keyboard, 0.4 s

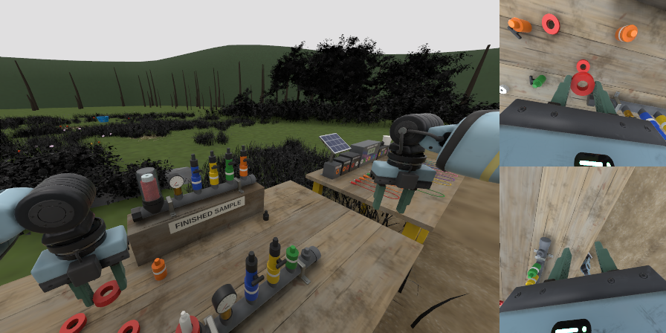R 382 270 385, 1 100 0, 95 -1 -32, 45. L -286 352 218, 0 100 1, 82 -1 57, 41. Base. Camera 500, 0 37 93, 100 0 0

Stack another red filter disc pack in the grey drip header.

L> d104 r25 s24 x10
